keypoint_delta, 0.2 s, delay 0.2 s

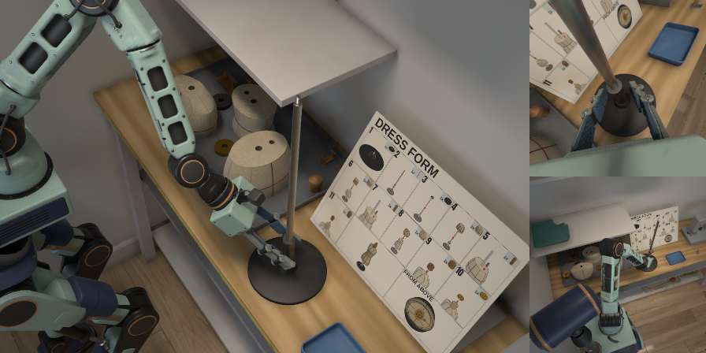R 56 1089 760, 68 72 -15, -21 -1 -98, 51. Base. Camera 1168, 1 75 66, 100 -1 0

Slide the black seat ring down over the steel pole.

R495496500503500515498501487 B500500500
